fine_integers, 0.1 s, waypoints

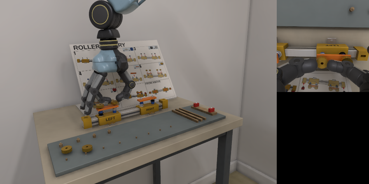R 825 -370 70, 0 0 -100, 79 61 0, 17, tips 0 -22 158, 30 98 175, 0 18 160, -30 97 176. Camera 618 261 272, 18 -95 -26, -98 -17 -5
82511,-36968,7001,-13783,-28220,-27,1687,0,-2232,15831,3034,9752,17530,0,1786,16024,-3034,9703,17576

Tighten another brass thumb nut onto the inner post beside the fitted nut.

82526,-36945,6982,-20225,-24025,-53,241,0,-1718,15566,3034,9487,17617,0,1041,15671,-3034,9727,17570
